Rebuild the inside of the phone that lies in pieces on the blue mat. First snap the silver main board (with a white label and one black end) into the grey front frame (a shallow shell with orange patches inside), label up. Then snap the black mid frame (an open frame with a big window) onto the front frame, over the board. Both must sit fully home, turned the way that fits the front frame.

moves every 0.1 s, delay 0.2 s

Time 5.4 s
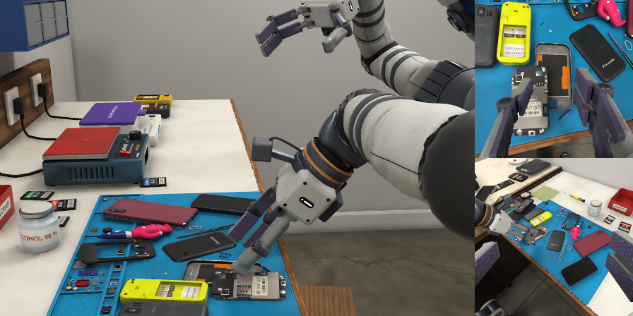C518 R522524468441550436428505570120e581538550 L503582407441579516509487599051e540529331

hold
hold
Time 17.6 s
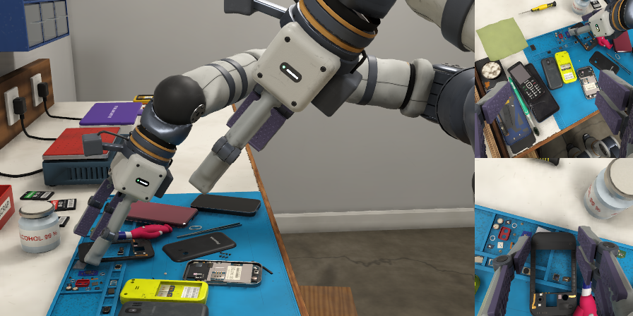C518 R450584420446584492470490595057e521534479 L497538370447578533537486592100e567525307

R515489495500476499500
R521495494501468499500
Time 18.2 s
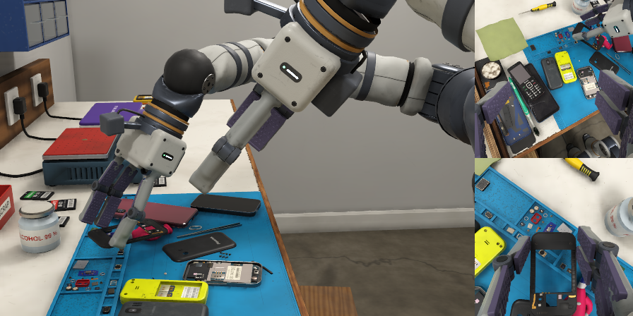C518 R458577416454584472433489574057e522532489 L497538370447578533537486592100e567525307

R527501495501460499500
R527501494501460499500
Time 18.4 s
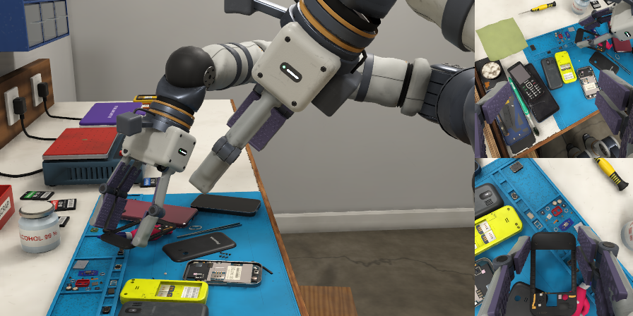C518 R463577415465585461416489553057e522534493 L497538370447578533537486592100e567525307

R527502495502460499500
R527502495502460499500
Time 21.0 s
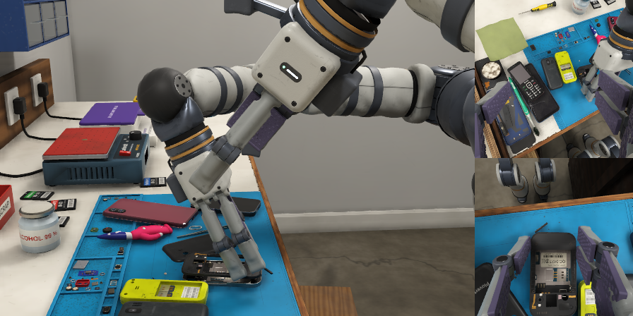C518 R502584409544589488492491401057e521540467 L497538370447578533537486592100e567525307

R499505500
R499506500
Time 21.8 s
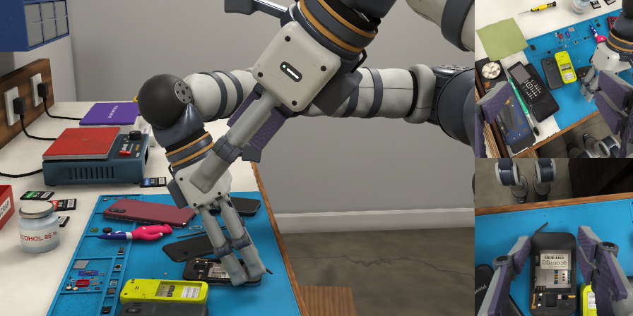C518 R503586409545589488492490401057e521541467 L497538370447578533537486592100e567525307

hold
R500504500
R500502500
R500500500
R500498500
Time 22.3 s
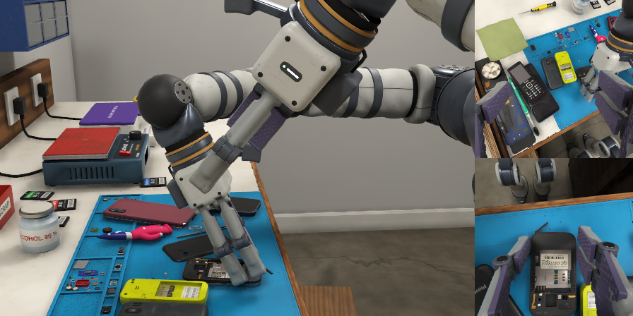C518 R503586409545589488492490401057e521541467 L497538370447578533537486592100e567525307

R500497500
R500497500
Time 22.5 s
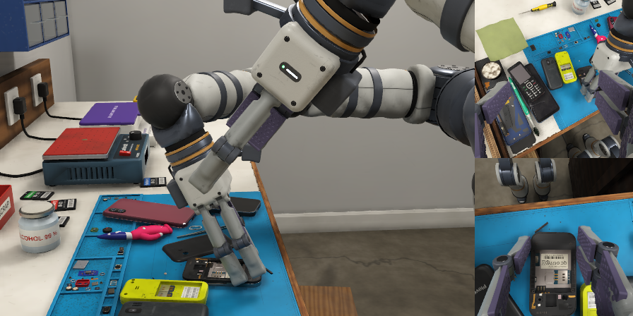C518 R503586409545589488492490401056e521541467 L497538370447578533537486592100e567525307

R500498500
hold
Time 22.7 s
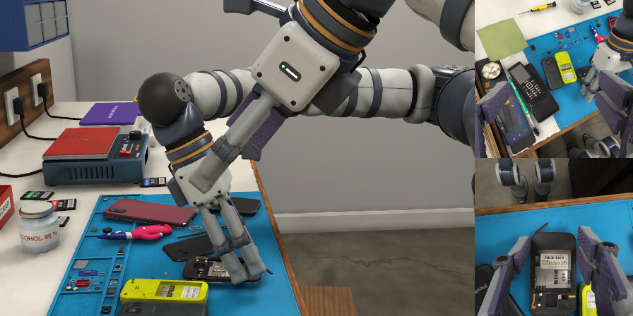C518 R503585409545589488492490401056e521541467 L497538370447578533537486592100e567525307

hold
hold
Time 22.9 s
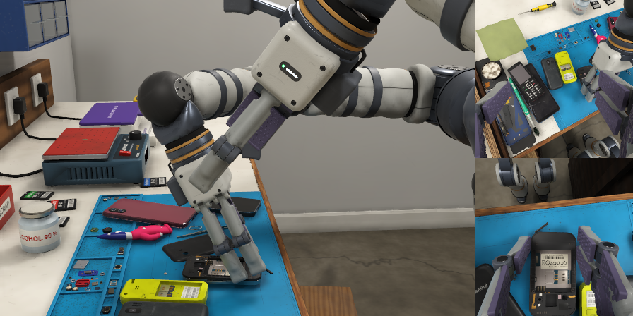C518 R503585409545589487492490401056e521541467 L497538370447578533537486592100e567525307

R500501500
R500502500
R500503500
R500503500500500500515
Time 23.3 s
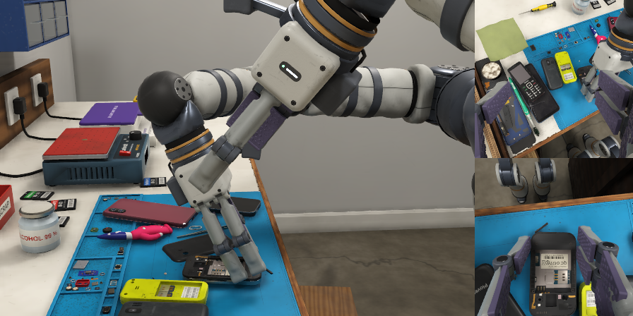C518 R503585409545589488492490401056e521541467 L497538370447578533537486592100e567525307

R500502500500500500508
hold
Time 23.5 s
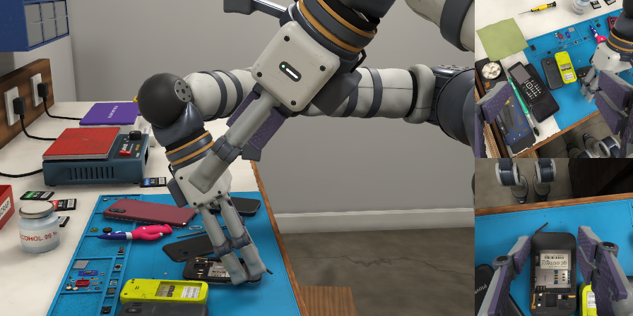C518 R503586409545589488492490401056e521541467 L497538370447578533537486592100e567525307

hold
hold
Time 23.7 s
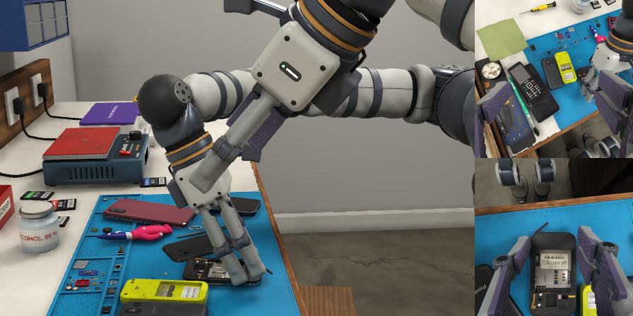C518 R503586409545589488492490401056e521541467 L497538370447578533537486592100e567525307

hold
R500499500
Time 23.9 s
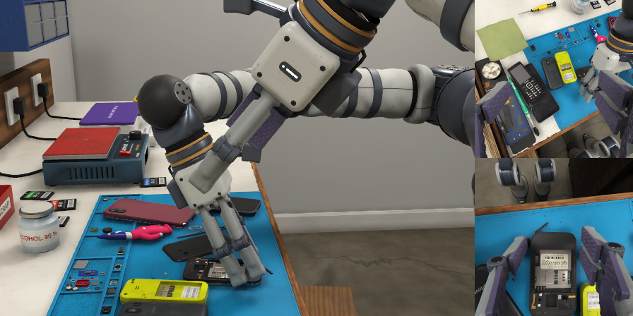C518 R503586409545589488492490401065e521541467 L497538370447578533537486592100e567525307

R500496500
R500491500500500501506
R502485502500500503500
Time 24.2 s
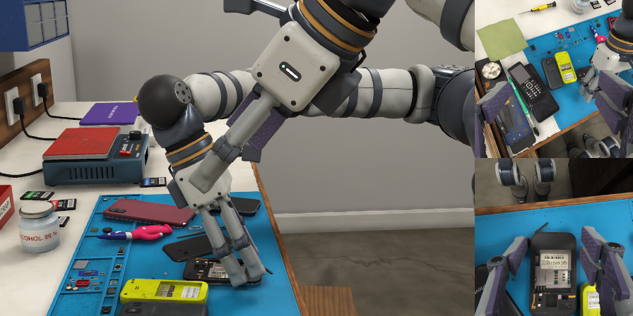C518 R503586409545589488492490401065e521541467 L497538370447578533537486592100e567525307

R505480504501501507518
R508478506501501511500
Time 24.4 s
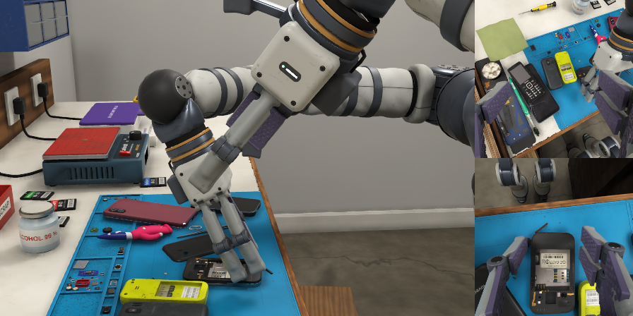C518 R503584409544589488492490401065e521540467 L497538370447578533537486592100e567525307

R511478508501502515524
R512478509501502517500
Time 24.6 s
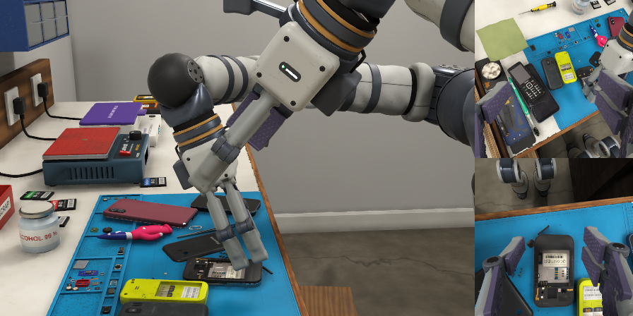C518 R504580410538592488492490401079e520538470 L497538370447578533537486592100e567525307

R513478510501502517513
R513478510501501517500
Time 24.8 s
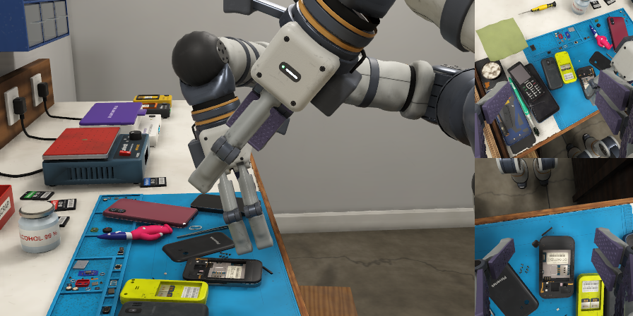C518 R506575411527596488492490401094e521534476 L497538370447578533537486592100e567525307

R512480509501501516506
R509485507501501512500
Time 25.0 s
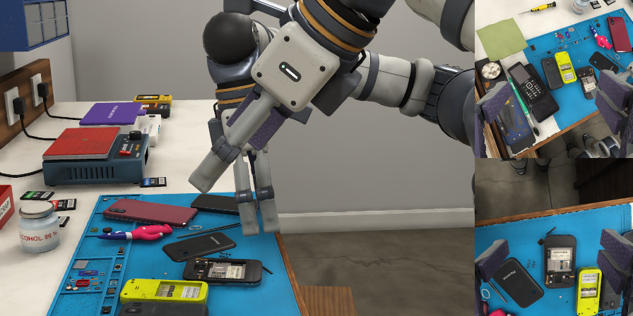C518 R509571413515598489492490401106e521529481 L497538370447578533537486592100e567525307

R506490504501501507500
R503495502501501503500
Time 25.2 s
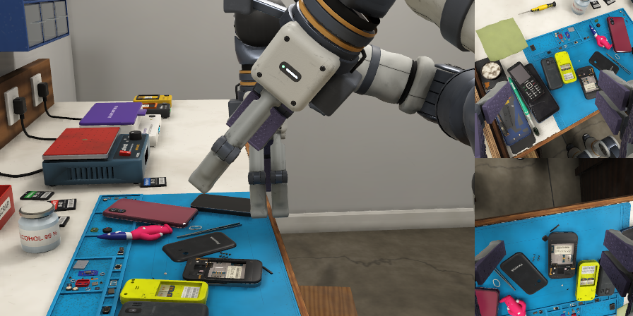C518 R511567415504599489492490401110e523525485 L497538370447578533537486592100e567525307

R501498501
hold
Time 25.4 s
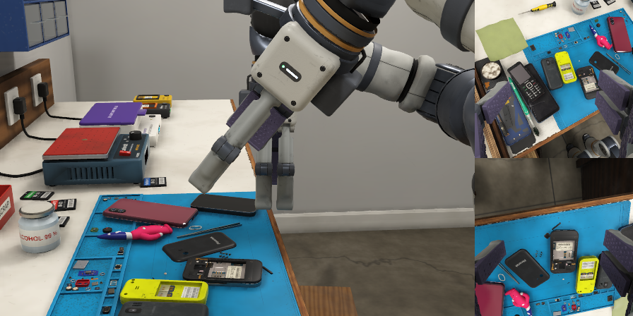C518 R512566416500599490492490401110e524522487 L497538370447578533537486592100e567525307

hold
hold
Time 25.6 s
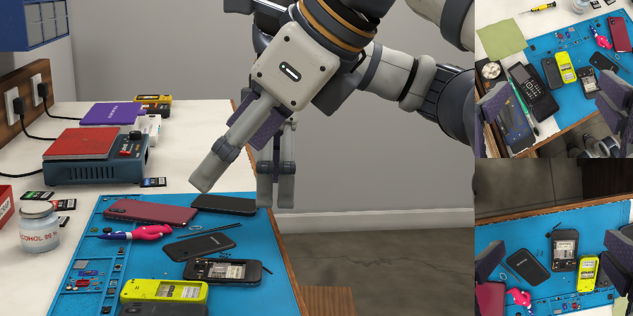C518 R512565416499600490491490401110e524522487 L497538370447578533537486592100e567525307

hold
hold
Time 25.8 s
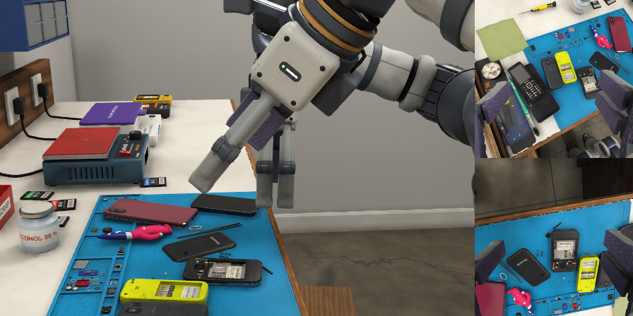C518 R512565416499600490491490401110e524522487 L497538370447578533537486592100e567525307

hold
hold
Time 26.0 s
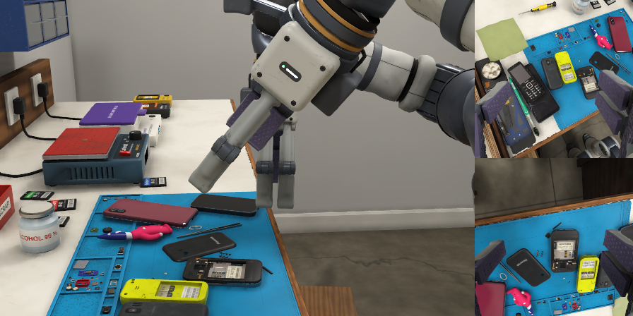C518 R512565416499600490491490401110e524522487 L497538370447578533537486592100e567525307

hold
hold
